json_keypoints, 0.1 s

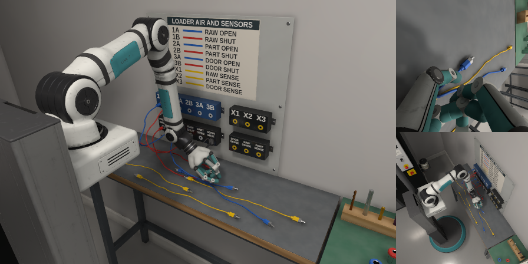R 523 -142 926, 10 -72 -68, -91 -34 23, 21, tips 0 -14 145, -14 4 120, 15 22 108, -8 12 147, 20 7 92. Base. Camera -322 -642 1646, 73 51 -46, 56 -83 -4
{"arm": {"points": [510.6, -55.6, 1008.1, 541.6, -135.4, 921.6, 504.0, -149.6, 930.9], "thumb": [0.0, -14.5, 145.2], "index": [-13.7, 3.9, 120.4], "middle": [15.5, 22.2, 108.2], "ring": [-8.2, 11.7, 146.9], "little": [20.0, 6.9, 91.8]}, "base": [0.0, 0.0, 0.000]}

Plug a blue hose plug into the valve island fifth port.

{"arm": {"points": [510.5, -61.6, 1004.4, 542.3, -141.1, 917.8, 504.5, -155.7, 927.3], "thumb": [0.0, -14.9, 145.1], "index": [-15.0, 4.8, 118.4], "middle": [15.5, 22.3, 108.1], "ring": [-8.2, 11.6, 146.9], "little": [20.1, 6.8, 93.3]}, "base": [0.1, 0.0, 0.000]}
